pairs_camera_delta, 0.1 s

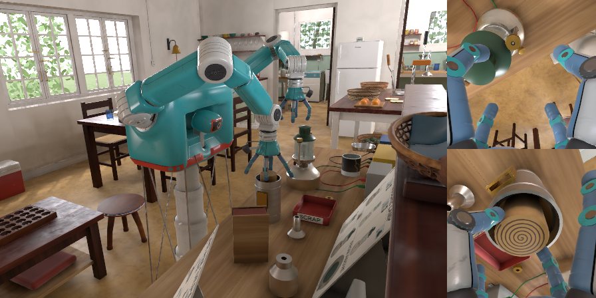R 158 87 1095, 5 95 30, 32 -30 90, 54, tips 0 -33 123, 80 0 120, 0 34 123, -80 0 120. L 295 -131 1291, 4 95 29, -31 29 -90, 89, tips 0 51 123, 51 0 123, 0 -51 123, -51 0 123. Base. Camera 587, -4 -96 -29

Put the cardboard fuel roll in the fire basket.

R: position x=+0 y=+2 z=+1 rotation rx=+0.0 ry=+0.0 rz=-0.1 grip=-15 thumb thumb_x=+0 thumb_y=+7 thumb_z=-2 index index_x=+0 index_y=+0 index_z=+0 middle middle_x=+0 middle_y=-11 middle_z=-3 ring ring_x=+0 ring_y=+0 ring_z=+0 | L: position x=+0 y=+0 z=+0 thumb thumb_x=+0 thumb_y=+0 thumb_z=+0 index index_x=+0 index_y=+0 index_z=+0 middle middle_x=+0 middle_y=+0 middle_z=+0 ring ring_x=+0 ring_y=+0 ring_z=+0 | base forward=+0 left=+0 turn_left=+0.0
